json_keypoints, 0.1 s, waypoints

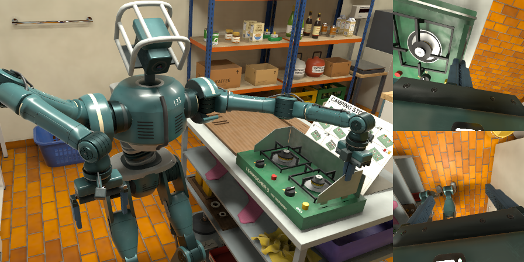R 389 -304 1036, 0 0 -100, 0 -100 0, 110. L 538 514 991, 0 1 -100, 99 -14 0, 2. Base. Camera 1121 -486 1662, -75 48 -45, 52 86 4
{"right": {"points": [388.8, -303.7, 1156.2, 388.9, -238.7, 1036.2, 388.9, -368.7, 1036.2]}, "left": {"points": [538.7, 512.9, 1111.5, 549.4, 512.4, 991.4, 527.2, 515.4, 991.5]}, "base": [0.0, 0.0, 0.000]}

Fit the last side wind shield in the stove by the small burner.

{"right": {"points": [388.8, -304.0, 1156.1, 388.9, -239.0, 1036.1, 388.8, -369.0, 1036.1]}, "left": {"points": [538.7, 513.3, 1110.5, 548.3, 512.9, 990.4, 528.5, 515.6, 990.5]}, "base": [-0.4, 0.4, -0.001]}
